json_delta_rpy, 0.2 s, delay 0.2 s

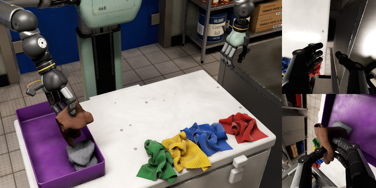R 631 -359 1046, 49 23 -84, -77 -34 -54, 11, tips 0 -13 143, 23 12 145, 0 16 147, -23 12 145. L 555 367 1003, 0 1 -100, 0 100 1, 34, tips 0 26 145, 23 -25 147, 0 -25 147, -23 -25 147. Base. Camera 1524 -527 1780, -72 34 -60, 43 90 0

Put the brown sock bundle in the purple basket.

{"right": {"position": {"x": 16.7, "y": -22.2, "z": -1.7}, "rotation": {"roll": -0.4, "pitch": 0.1, "yaw": -5.8}, "grip": 0.00}}
